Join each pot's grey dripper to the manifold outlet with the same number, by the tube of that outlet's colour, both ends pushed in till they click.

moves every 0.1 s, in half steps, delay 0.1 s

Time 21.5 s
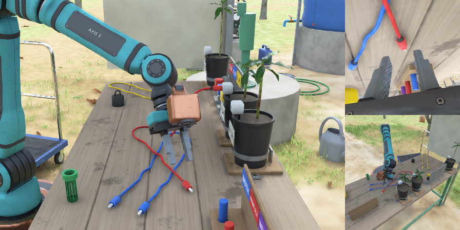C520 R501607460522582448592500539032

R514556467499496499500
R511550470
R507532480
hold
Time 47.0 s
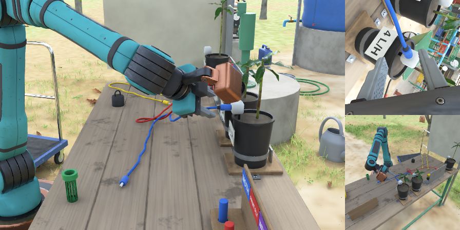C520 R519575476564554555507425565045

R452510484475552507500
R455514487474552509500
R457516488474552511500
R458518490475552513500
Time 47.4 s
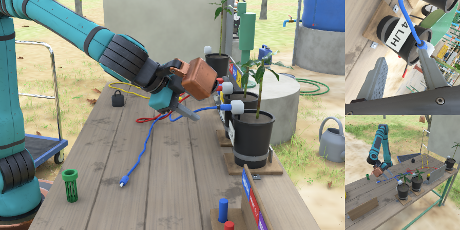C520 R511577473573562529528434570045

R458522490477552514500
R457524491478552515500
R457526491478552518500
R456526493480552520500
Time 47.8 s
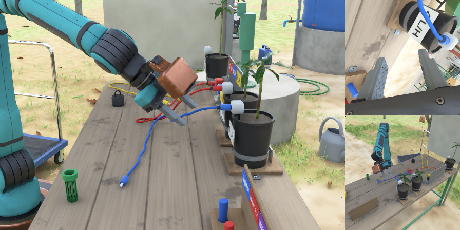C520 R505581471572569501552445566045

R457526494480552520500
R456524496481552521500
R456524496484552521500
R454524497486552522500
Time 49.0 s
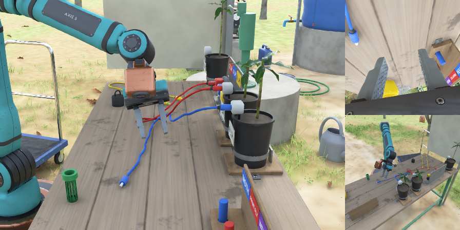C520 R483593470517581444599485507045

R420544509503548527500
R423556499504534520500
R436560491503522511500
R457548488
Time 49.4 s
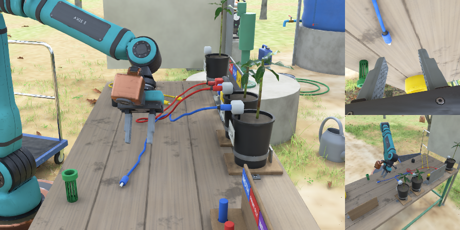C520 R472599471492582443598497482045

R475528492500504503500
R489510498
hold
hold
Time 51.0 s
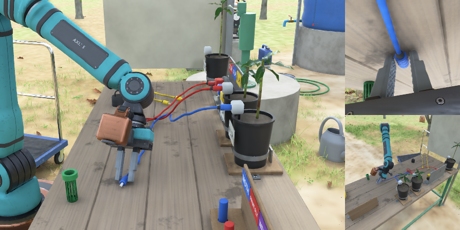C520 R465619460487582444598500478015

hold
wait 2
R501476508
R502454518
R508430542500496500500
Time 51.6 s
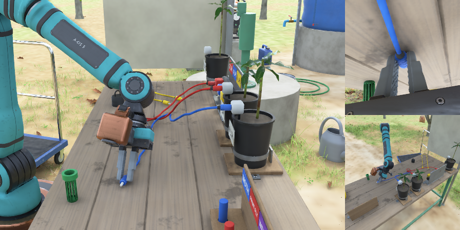C520 R465618461487582444598500478014

R511422563500492500500
R516430573500488500500
R515444570500488500500
R510464549
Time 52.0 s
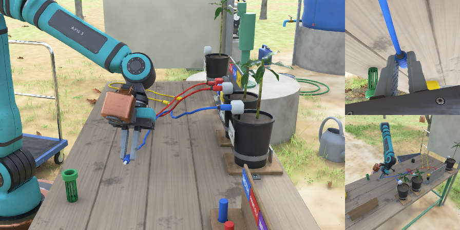C520 R467607469489582444598500482014

R504480528500494500500
hold
hold
R499498501
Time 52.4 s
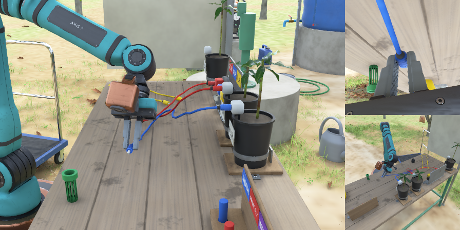C520 R468604474491582443599500485014

hold
R500496506
R507486528501492499500
R517472556501482499500
R529456590501466499500
R540446618501452499500
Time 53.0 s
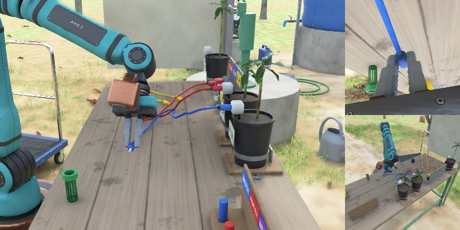C520 R469602477493582443599500489014

R546442638501440499500
R551442644501432499500
R556444648501428499500
R559446651501426499500
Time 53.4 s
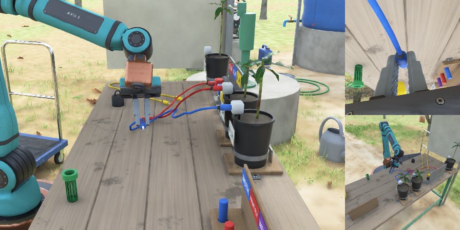C520 R476594496509582444599500517014

R560452652501426499500
R562458654501424499500
R562464656501424499500
R565472659501424499500
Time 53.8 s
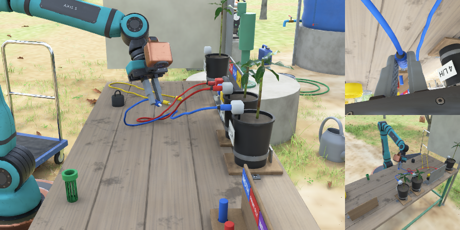C520 R486587519530582452584500554014

R565482662501424499500
R565492662501424499500
R563504661501424499500
R563516661501426499500
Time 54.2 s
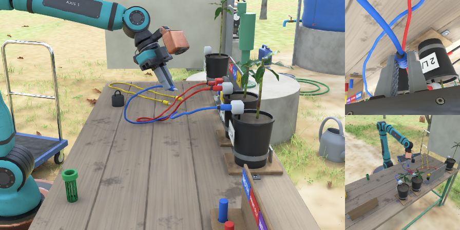C520 R496584544547582467556501583014

R562528659501430499500
R560536658503436500500
R560544652503446500500
R562550646503456500500
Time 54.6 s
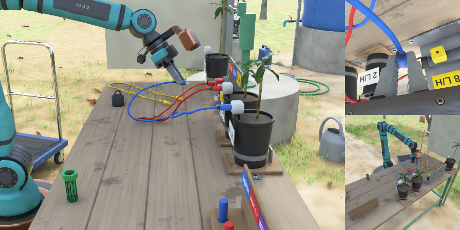C520 R506587569556582487522501598014

R569556639501470499500
R574558630501480499500
R577556606
R575546578
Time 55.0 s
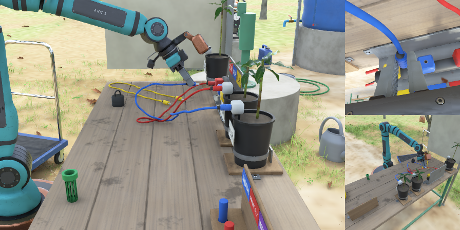C520 R516595591557582498502501600014

R556530545
hold
hold
hold
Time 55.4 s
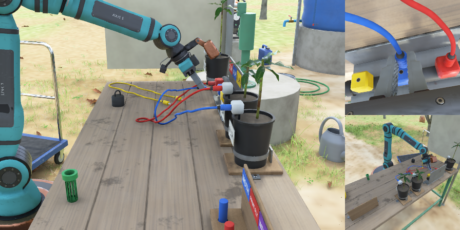C520 R526602601557582500500501600014

hold
hold
hold
R498498496
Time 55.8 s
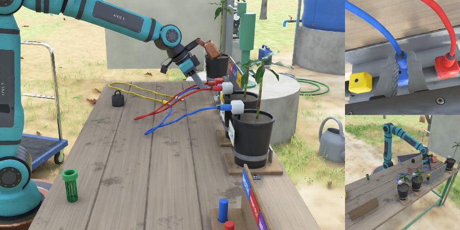C520 R526602601558582500500500600014

hold
hold
hold
hold
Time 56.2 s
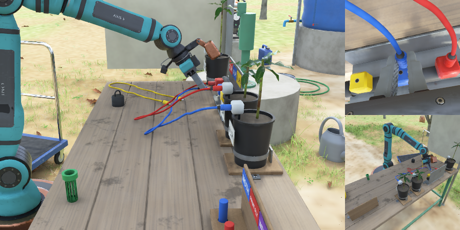C520 R526602600557582500500500600014

R509498490501500501500
R519500482
R527500479
R527500484
R525498490
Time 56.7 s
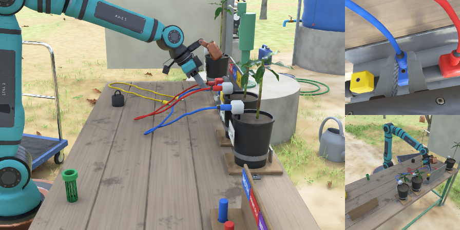C520 R529602599557582500500500600014

R524496494
R524496497
R523498499
R516498500
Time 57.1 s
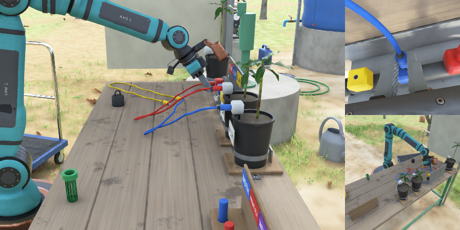C520 R533602597557582500500500600014

R510498501500500497500
R510498501
hold
hold
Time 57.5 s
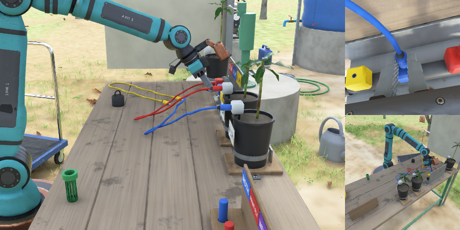C520 R534602597556583500500500600014

hold
R513500501501498496500
R523500499
R530502500501498493500
R535504499501500490500
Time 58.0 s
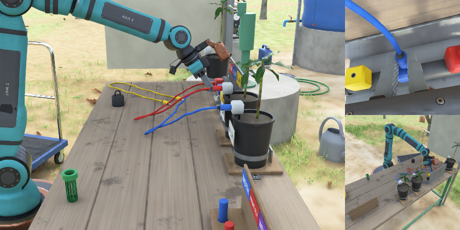C520 R534602597557582500500500600014

hold
hold
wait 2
R513500501500500497500
R503498500500500500500
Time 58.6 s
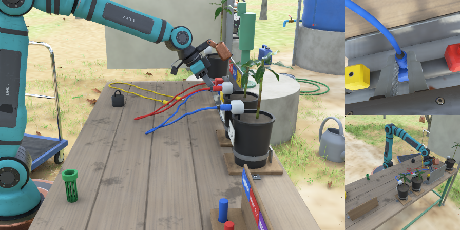C520 R536602597558582500500500600014

R497496500
R493496499500500500500
hold
hold
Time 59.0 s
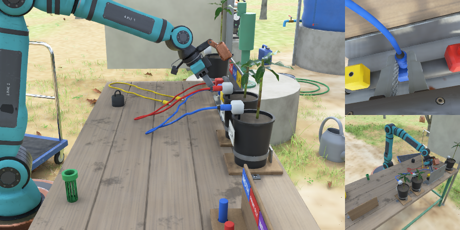C520 R536602597557582500500500600014

hold
hold
R496496499500500500522
R499498499
hold
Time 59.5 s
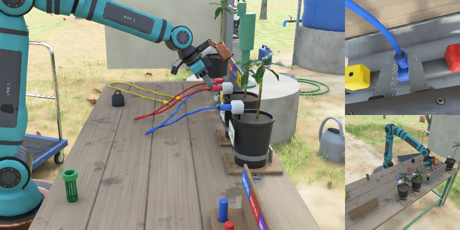C520 R536602597557582500500500600027

hold
hold
hold
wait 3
R477476499500502500509
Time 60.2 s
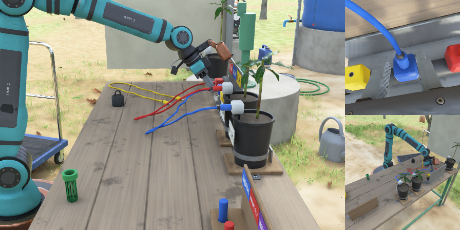C520 R536602597557582500500500600036

R452456503500504500500
R416440513501520499500
R388442526503536500500
R373464540501558501500
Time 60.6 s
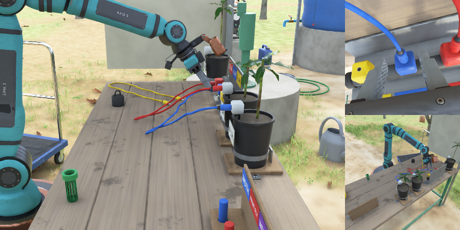C520 R528597598557582498505500600045

R367488550500572500500
R366508558500582500500
R363520560499584499500
R361526563500578500500
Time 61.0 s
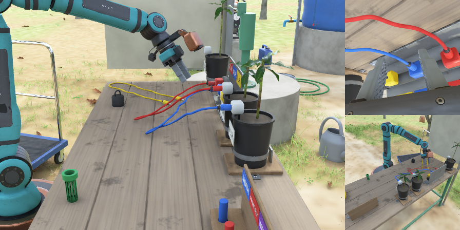C520 R508595606552582478541499591045

R365534562499568501500
R390546549499548501500
R421556532499528501500
R455546514
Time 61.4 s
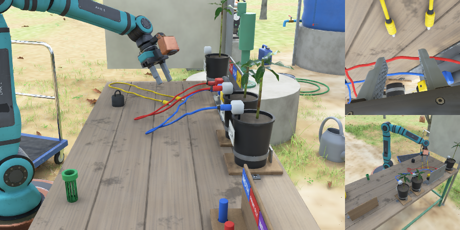C520 R488600615542582461569499572045

hold
hold
R496502499
hold
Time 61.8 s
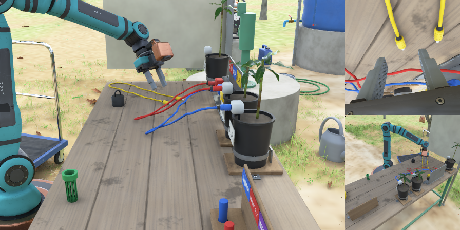C520 R485605616540582460571499570045

hold
R504514490500500500487
R512530481
R520548472
R526558467500498500500
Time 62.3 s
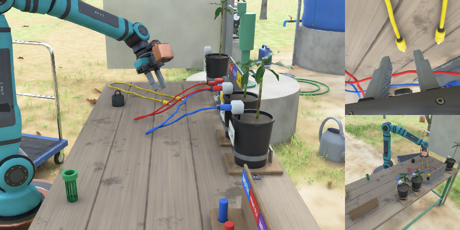C520 R485607616540582460572500570032

R526558467
R524554470
R516536479
R508518488
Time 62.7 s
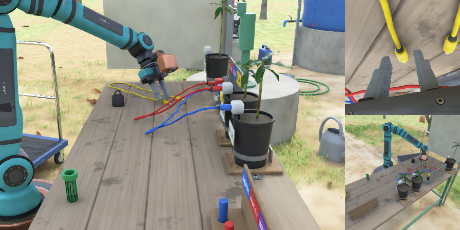C520 R489616611540582460571500570032

hold
R500500497500500500468
hold
hold
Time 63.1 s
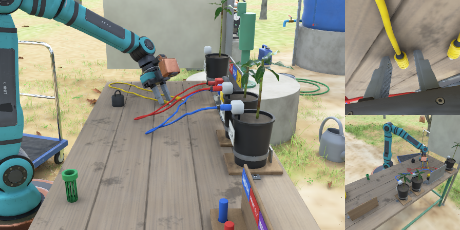C520 R491619610540582460571500570030

hold
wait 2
R502466507501500499500
R508434515503496497500
R519408533507490493500
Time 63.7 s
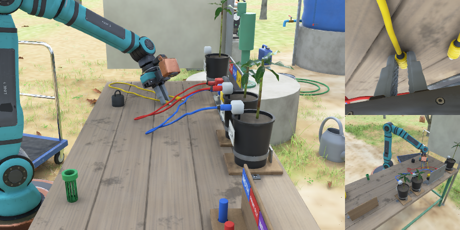C520 R491619610540582460571500570014

R525406544511484488500
R521432537
R513460522507492493500
hold
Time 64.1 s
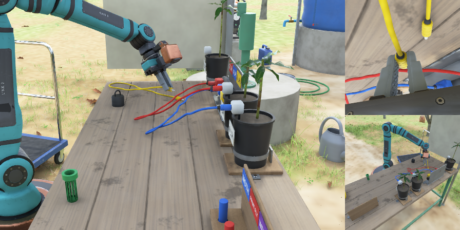C520 R494605615546582466566494575014

hold
hold
hold
R511480518510488495500
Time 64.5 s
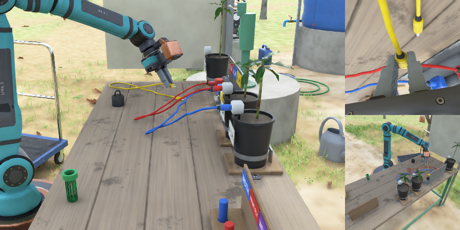C520 R495604617548582467565492575014

R524462540518478489500
R533446562526468483500
R537438576531462480500
R538438584534460480500
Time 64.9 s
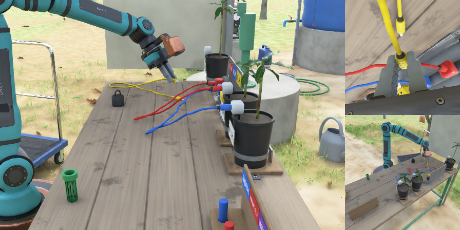C520 R498599623555581480556482581014

R537438591539458481500
R533442596540458482500
R527446599542458483500
R522448602542458486500
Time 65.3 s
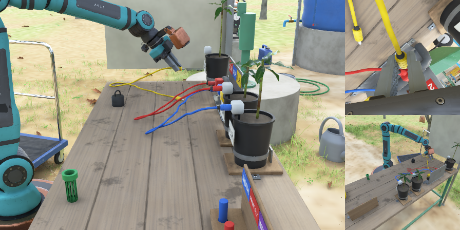C520 R504590637563577508535462586014

R519448605542458486500
R519450605542458489500
R517450604539462492500
R525452605535468494500
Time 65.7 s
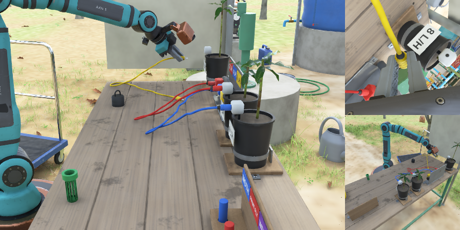C520 R507583654562568538513442581014

R533454604528474496500
R549464592520482496500
R562480571
R552490544
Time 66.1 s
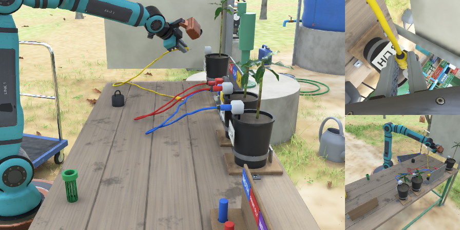C520 R513577669557560555502432573014

R532494521503498500500
hold
hold
hold
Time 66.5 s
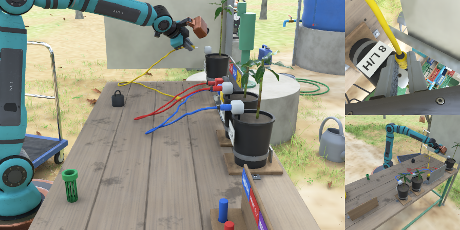C520 R519576673557559557500430572014

hold
R512506489
R523512480501498499500
R533514478
R532510483
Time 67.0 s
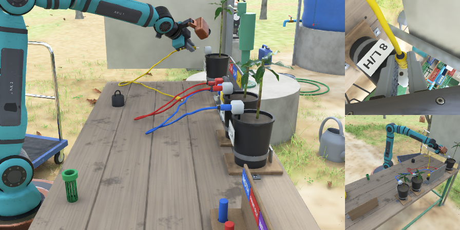C520 R521578672557559558500430572014

R528504490
R524500494
R524498497
R523498499500502500500
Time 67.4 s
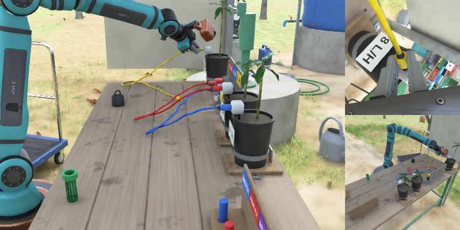C520 R526579670557559558499430571014

R517498499
hold
hold
hold
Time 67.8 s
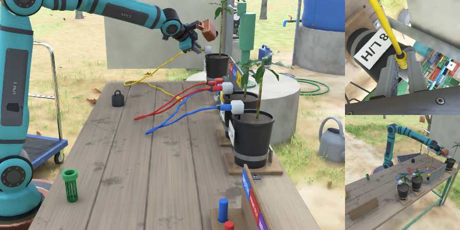C520 R527579670557559557500430572014

hold
R514498502500502497500
R523500501501502496500
R530502502501504493500
R534502504
R533502505
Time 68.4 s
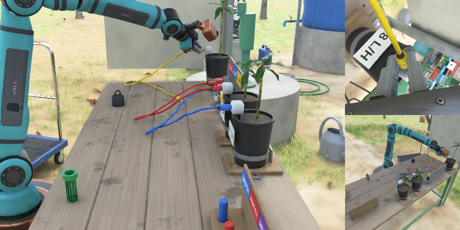C520 R528579670557559557500430572014

R526502504
hold
R523502504
R513500503501502496500
R504498501501500499500
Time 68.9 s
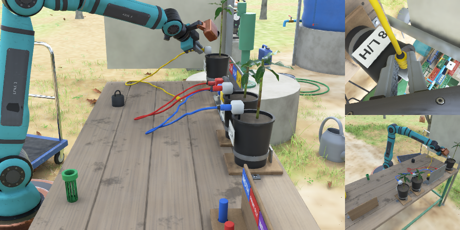C520 R529579670557559557500430572014

R497498500500500500500
R496498499501500501500
R496498499
R497498497500500500500
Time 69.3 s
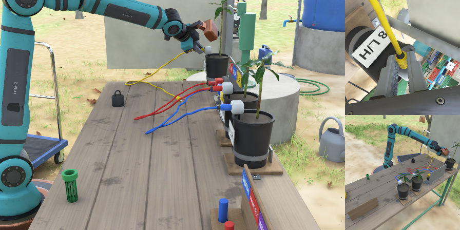C520 R529579670557559558500430572014

hold
hold
hold
R499498499500500500522
R501498499
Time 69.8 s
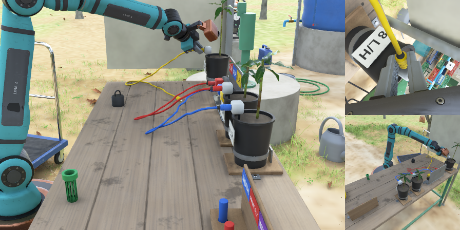C520 R529579670557559558500430571016

hold
hold
hold
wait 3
R478484486500500500509
